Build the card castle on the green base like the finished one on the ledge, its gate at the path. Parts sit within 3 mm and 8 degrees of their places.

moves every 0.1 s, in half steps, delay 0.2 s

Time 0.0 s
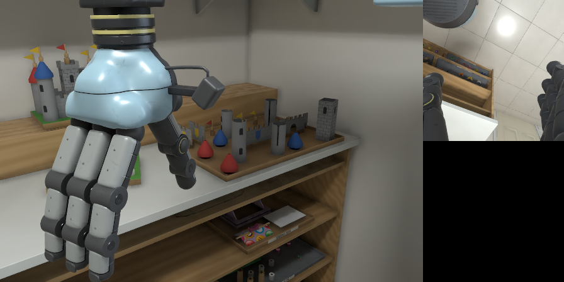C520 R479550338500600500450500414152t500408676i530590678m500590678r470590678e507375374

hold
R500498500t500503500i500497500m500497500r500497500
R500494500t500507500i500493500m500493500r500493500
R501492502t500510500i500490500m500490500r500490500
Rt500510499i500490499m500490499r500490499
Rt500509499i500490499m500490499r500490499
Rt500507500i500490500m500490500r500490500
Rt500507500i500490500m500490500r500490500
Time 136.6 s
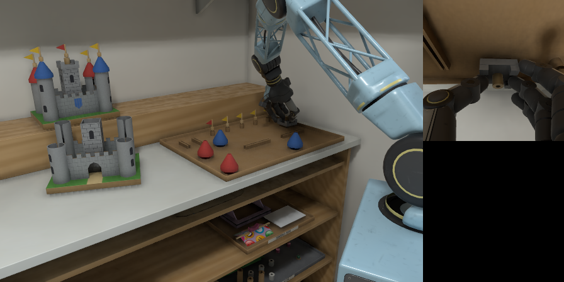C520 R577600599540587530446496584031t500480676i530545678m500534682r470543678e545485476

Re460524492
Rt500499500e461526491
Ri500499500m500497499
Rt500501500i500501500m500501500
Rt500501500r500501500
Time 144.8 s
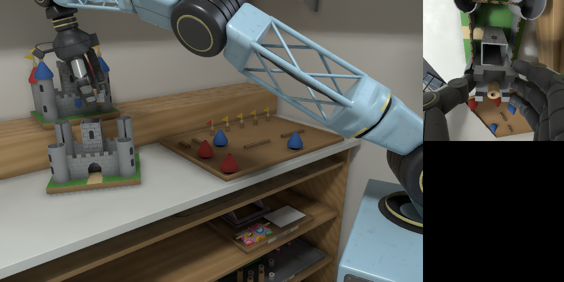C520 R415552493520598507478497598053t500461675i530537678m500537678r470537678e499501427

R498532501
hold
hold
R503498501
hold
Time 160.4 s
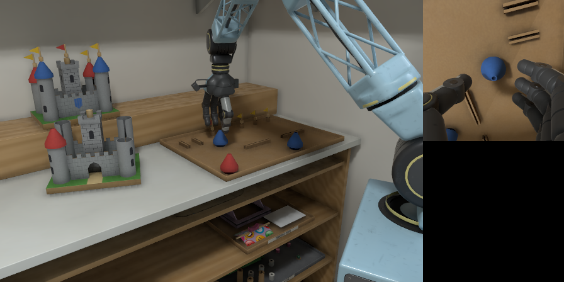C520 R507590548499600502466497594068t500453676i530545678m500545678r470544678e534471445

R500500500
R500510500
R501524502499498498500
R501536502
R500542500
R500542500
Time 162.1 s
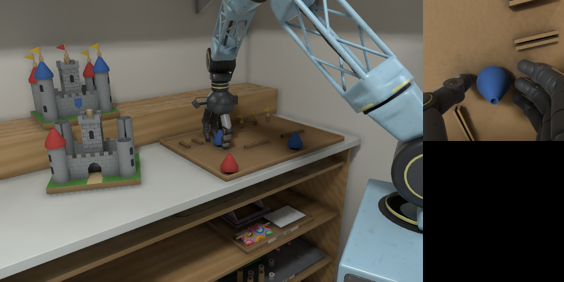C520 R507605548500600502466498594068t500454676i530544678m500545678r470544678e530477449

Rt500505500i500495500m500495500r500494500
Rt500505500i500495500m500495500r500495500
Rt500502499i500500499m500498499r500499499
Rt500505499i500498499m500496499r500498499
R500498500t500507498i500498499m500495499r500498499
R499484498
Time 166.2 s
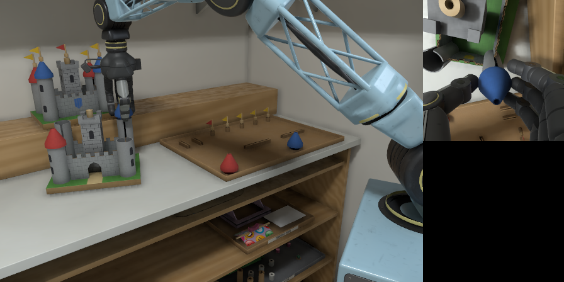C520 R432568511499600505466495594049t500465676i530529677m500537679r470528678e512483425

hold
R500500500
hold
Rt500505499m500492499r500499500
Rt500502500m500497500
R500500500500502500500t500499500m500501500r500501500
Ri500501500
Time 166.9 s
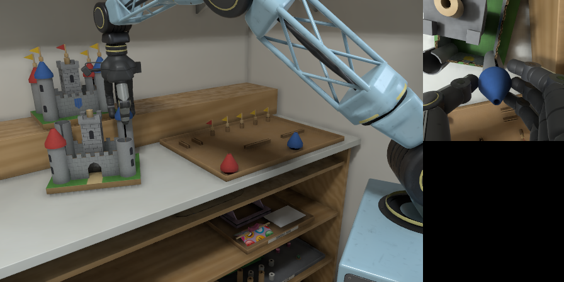C520 R432570511499600505466495594049t500465676i530529677m500537679r470528677e512483425

Rt500499500i500502500m500501500r500502500
Rt500499500r500502500
R500496500500498500500t500497500i500504500m500503500r500504500
R500480500t500492500i500509500m500506499r500509500
R500458500t500490500i500512500m500508499r500513500
R503438501t500493500m500505499
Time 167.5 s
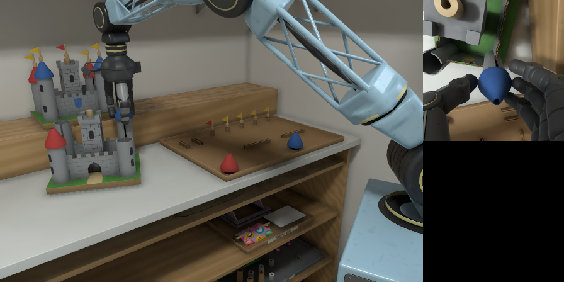C520 R432570511499600505466495594055t500462676i530532677m500540679r470531678e512484425

R504430501i500506501m500501500
R520430504m500498500e518482496
R542438507
R578452515500496500500m500498500
R605470521499490498500
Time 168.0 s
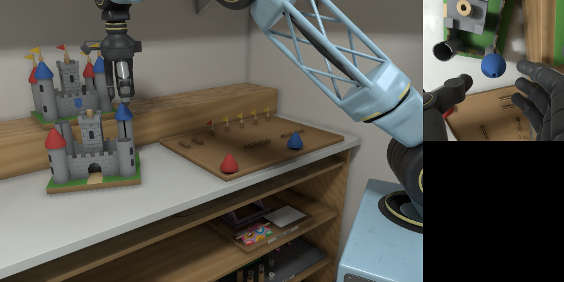C520 R435554512499600505466495594067t500455676i530544678m500545678r470543678e515480425

R624486525501478497500
R628498524503468495500
R630506525502460493500
R630508525502454493500
R628512524502450493500
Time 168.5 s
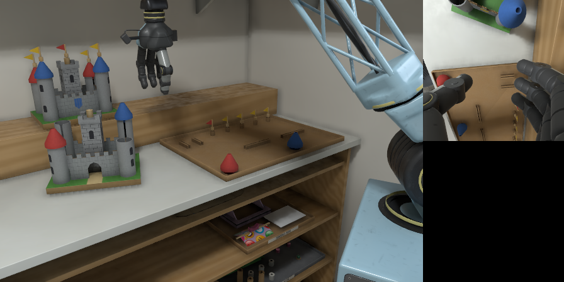C520 R467549518500600506446495584066t500455676i530544678m500544678r470543678e535463422

R629516521504448494500e573460493
R627520522504448494500
R628524524506446494500
R628526524506446494500
R627528522506446494500
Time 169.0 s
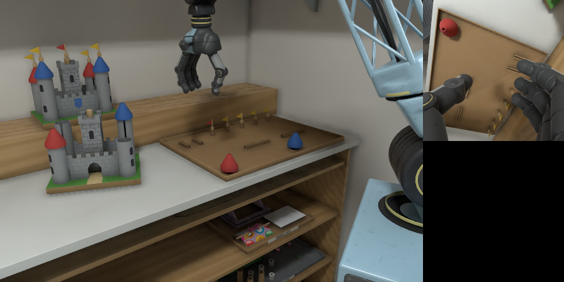C520 R496553523500600509416495555066t500454676i530544678m500544678r470543678e552454421

R625528523505448496500
R626530525505448496500
R626532526505452496500
R626536525506456498500
R623542523506462498500
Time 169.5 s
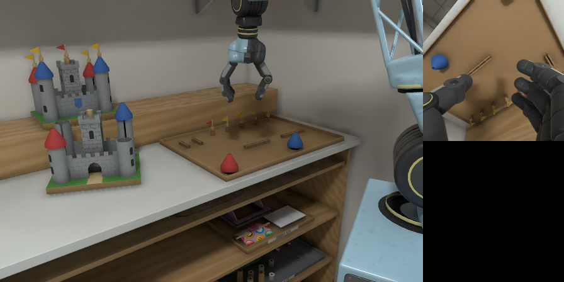C520 R533562530498599514400497505066t500454676i530544678m500544678r470543678e574447422

R623546521506468498500
R616552519504482499500
R611558517
R587568514
R558572511
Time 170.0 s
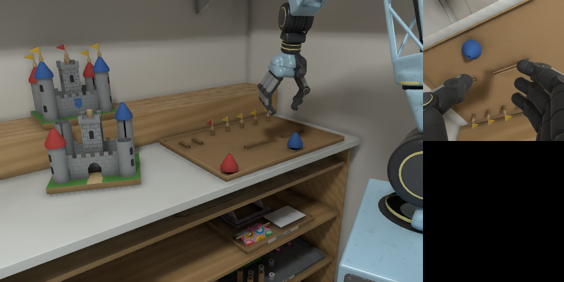C520 R561573535494598517402497482066t500454676i530544678m500544678r470543678e581446425

R529568505e472514538
R511554501e474514529
R501530497
R499510498
hold
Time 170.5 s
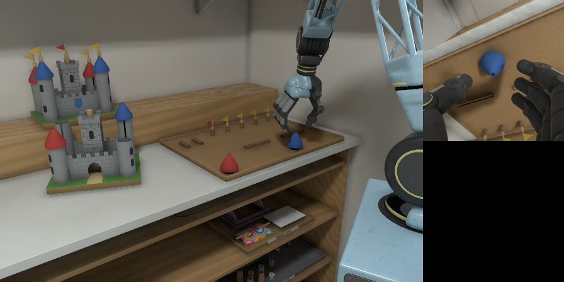C520 R572590537495598517402497483066t500454676i530544678m500544678r470543678e577449435

hold
R499512504
R500524506500498500500
R501536504
R500540500
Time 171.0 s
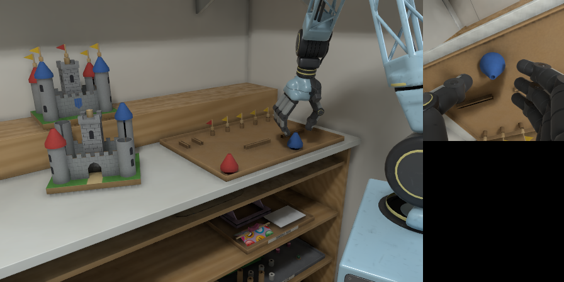C520 R572591537495598517402498483066t500454676i530544678m500544678r470543678e576449435

R500544500
R500542500
R502536499
R499526498
R500514500
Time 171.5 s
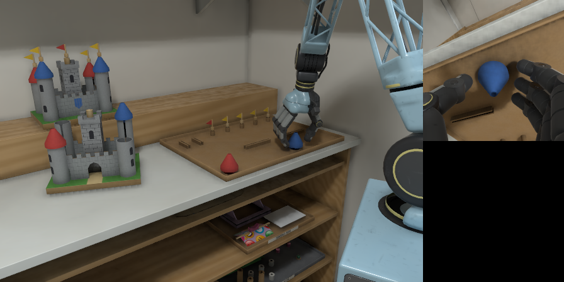C520 R572602537494598517402498482066t500454676i530544678m500544678r470543678e573453443

hold
hold
Rt500502500i500498500m500498500r500499501
Rt500505500i500494500m500495500r500495501
Rt500509500i500491500m500492500r500492500
Rt500510500i500494500m500489500r500490500
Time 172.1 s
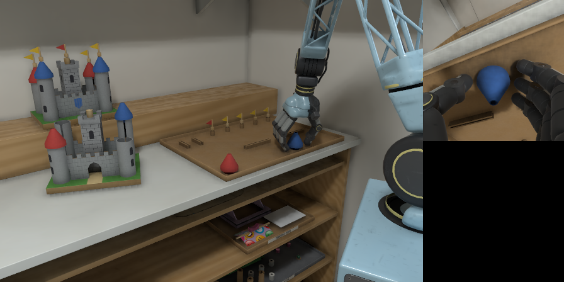C520 R572604537494598517402498482065t500455676i530543678m500543678r470543678e572453445

Rt500505500i500494500m500495500r500495500
Rt500501500i500495500m500499500r500495500
Rt500502499i500498499m500499499r500500499
Rt500506498i500499499m500497499r500499499
R500498500t500508498i500498499m500495499r500499499
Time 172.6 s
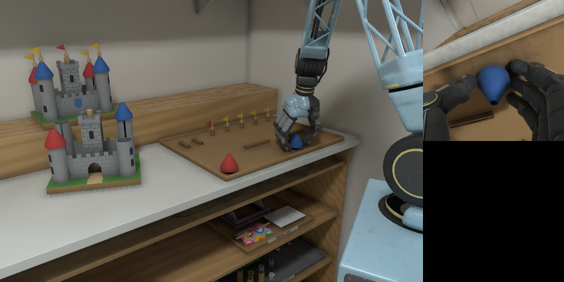C520 R572604537494598517402498482051t500462676i530533678m500536678r470533678e572453445

R500484500
R496466499i500498500m500493499r500498500
R477446495i500498500m500492499
R455434491r500498500
R426428486t500506499
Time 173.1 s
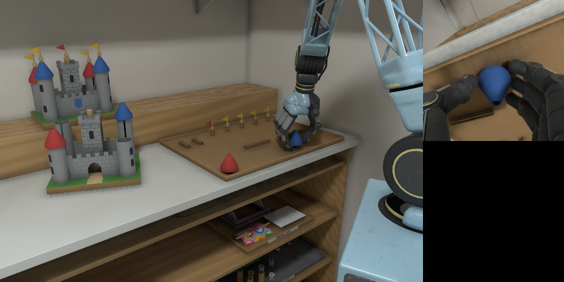C520 R571601537494598517402497482048t500465675i530531677m500537678r470532677e573452442

R406430482i500499500
R391436481e483492455
R384440481
R382444479i500499500m500491498r500499500
R382448479498498501500
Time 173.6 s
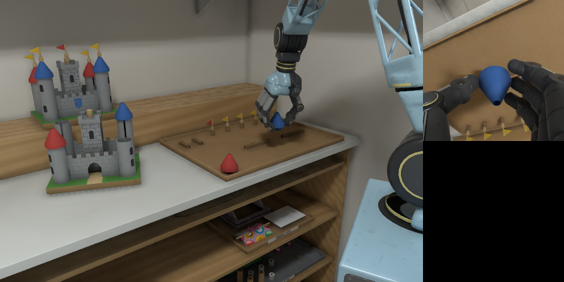C520 R549582533495598517402498482048t500466675i530529677m500537679r470530677e572448427

R382450479498494501500
R380452480501490502500
R382454479501486502500
R384456479500484500500
R381464477498484501500
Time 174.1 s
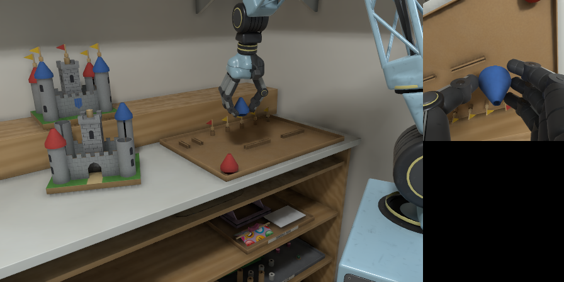C520 R518568528494598517403498477048t500465675i530529677m500537678r470529677e566449423

R381472475499484503500
R379476472501482502500e453516496
R376476469501480502500
R376476467500480500500
R378476468500482500500
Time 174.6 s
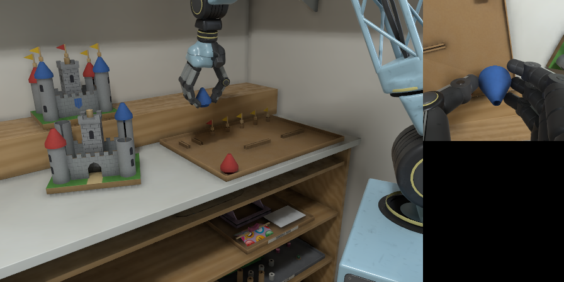C520 R490561522492598515406498465048t500465675i530529677m500537678r470529677e558452423

R376478469501482502500
R376476467501480502500
R378476468499480503500
R376478469499482503500
R376480467501484502500e431546508
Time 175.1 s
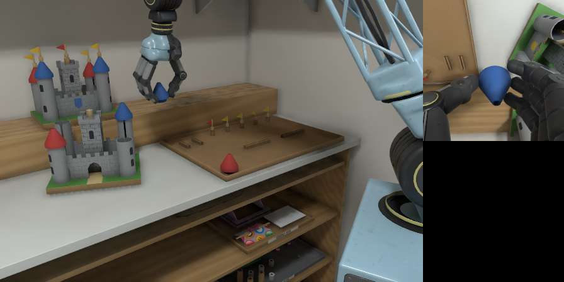C520 R458554514490599514414498449048t500465675i530529677m500537678r470529677e544458424

R374482469501486502500e425554508
R374486469501488502500
R376490473501490502500
R383496477
R389500483
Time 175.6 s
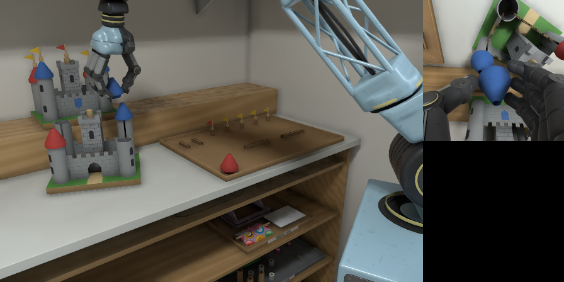C520 R425549505488599512422498438048t500465675i530529677m500537678r470529677e525471427

R403510492
R417522497e441588551
R427530502498500501500e453596557
R441534506e458592547
R453544505e463578529
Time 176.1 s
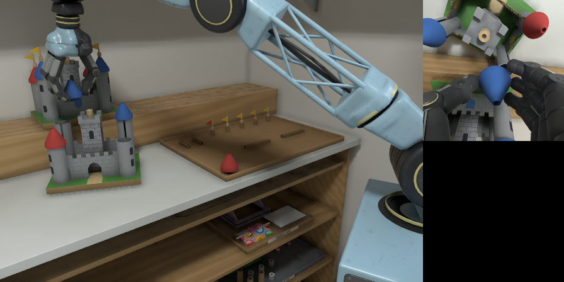C520 R396551501488599512424498436048t500465675i530529677m500537678r470529677e504499439

R473546502e480540511
R488546502e499506496
R498530501
hold
R500500500
